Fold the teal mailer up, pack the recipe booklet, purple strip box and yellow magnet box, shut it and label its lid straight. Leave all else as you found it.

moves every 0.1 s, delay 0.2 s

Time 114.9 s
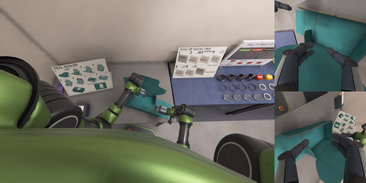C567 R541713299421555527448417519059t500461646i512537647m488537647e550649207 L509710330543590493411544515033t500526645i512475647m488476646e452653261

L500509498
L500509499
L500511499
L500511499
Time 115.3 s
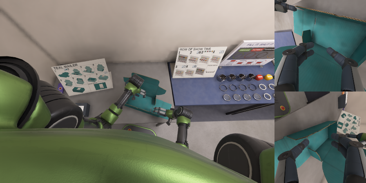C567 R541720298422556527448417519059t500461646i512537647m488537647e550649208 L509713330543590493411544515033t500526645i512475647m488476646e451653261

L500508499
hold
hold
hold
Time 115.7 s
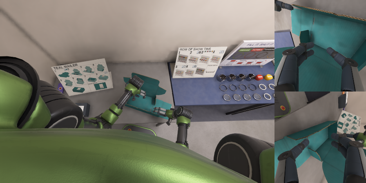C567 R541720298422556527447417519059t500461646i512537647m488537647e550649208 L509717330543590493411544515033t500526645i512475647m488476646e452653261

hold
hold
L499499498
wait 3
L500512496500503500500
